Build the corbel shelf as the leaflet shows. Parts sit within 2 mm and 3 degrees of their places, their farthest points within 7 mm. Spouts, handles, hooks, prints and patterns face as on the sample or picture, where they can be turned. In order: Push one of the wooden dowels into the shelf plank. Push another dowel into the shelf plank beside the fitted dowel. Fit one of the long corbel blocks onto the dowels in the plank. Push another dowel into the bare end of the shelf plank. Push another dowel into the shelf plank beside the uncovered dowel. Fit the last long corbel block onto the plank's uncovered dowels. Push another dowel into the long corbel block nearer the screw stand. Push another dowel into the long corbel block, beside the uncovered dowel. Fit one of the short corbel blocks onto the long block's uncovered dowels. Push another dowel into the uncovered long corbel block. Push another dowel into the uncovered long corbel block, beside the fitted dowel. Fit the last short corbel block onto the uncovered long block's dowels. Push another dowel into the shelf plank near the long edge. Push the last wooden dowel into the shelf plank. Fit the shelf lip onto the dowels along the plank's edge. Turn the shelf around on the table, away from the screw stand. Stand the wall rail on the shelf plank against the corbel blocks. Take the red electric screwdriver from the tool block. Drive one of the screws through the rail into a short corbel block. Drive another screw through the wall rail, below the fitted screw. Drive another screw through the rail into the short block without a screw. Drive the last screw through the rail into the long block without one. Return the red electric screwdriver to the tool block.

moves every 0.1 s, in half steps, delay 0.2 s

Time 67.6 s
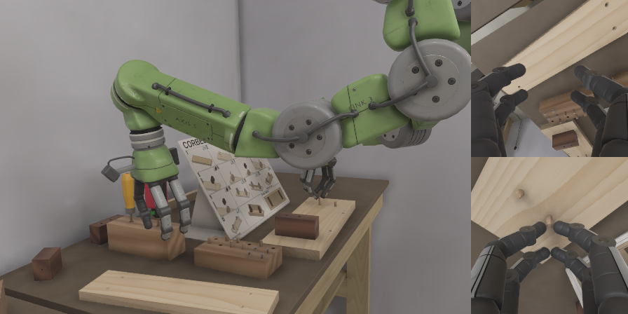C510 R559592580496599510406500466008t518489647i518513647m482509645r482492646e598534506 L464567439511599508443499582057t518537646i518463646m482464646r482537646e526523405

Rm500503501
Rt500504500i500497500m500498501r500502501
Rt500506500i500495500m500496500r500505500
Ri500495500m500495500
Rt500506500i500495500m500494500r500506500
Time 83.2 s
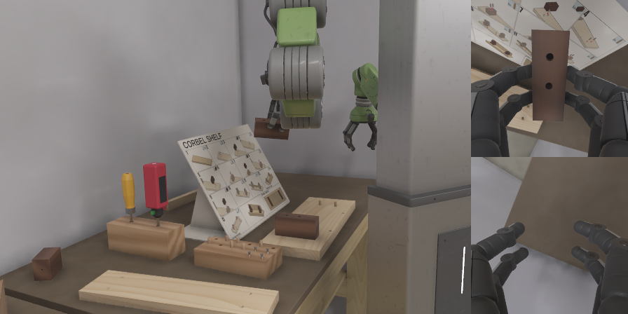C510 R612567646499599514400500492058t518463647i518537647m482537647r482463646e618529564 L528538579467591525502474596030t518523642i518476643m482476643r482522643e536520497

Re499500502 L582562488489518496500e514522503
L578564487484522496500
L575568488482524495500
L570574490478528496500
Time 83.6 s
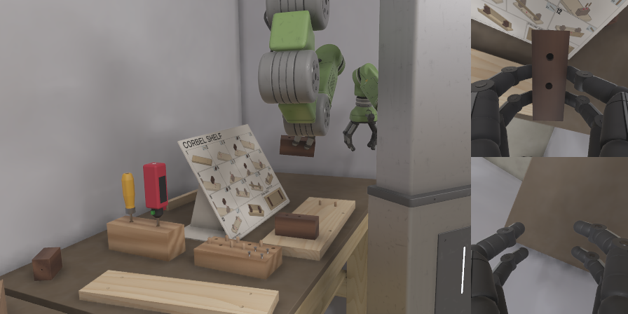C510 R612567646499599514400500492058t518463647i518537647m482537647r482463646e618530564 L549553576472593522515481597030t518523642i518476643m482476643r482522643e539524496

L563580492476530495500
L549588495476528495500
L534590496481522495500
L516570498489512496500
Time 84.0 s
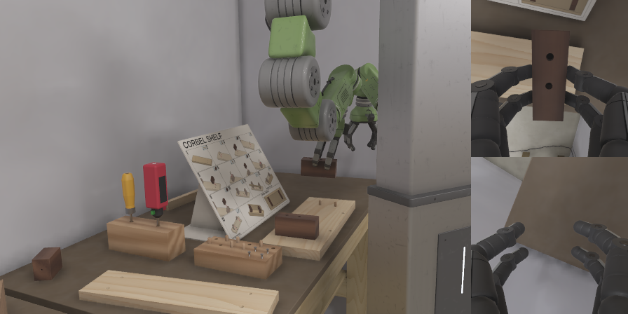C510 R612567646499599514400500492058t518463647i518537647m482537647r482463646e618529564 L564570574477597511534497594030t518523642i518476643m482476643r482522643e543528500

L503544497
L496522499
L497512497
hold
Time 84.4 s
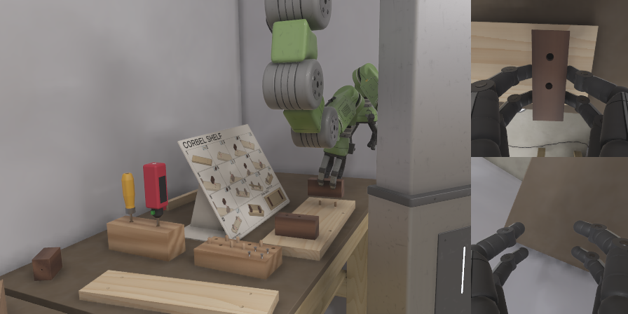C510 R612567646499599514400500492058t518463647i518537647m482537647r482463646e618529564 L567584574480598505541504591030t518523642i518476643m482476643r482522643e544532503

hold
hold
Lt500451465i501562442r501439442
hold
L497498497
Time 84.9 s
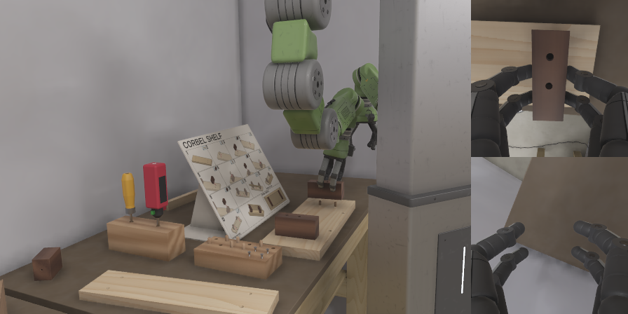C510 R612567646499599514400500492058t518463647i518537647m482537647r482463646e618529564 L567585574480598506541503591030t519523642i518476643m482476643r482523643e544533502

L495498496
hold
hold
hold
L497506497504502501500
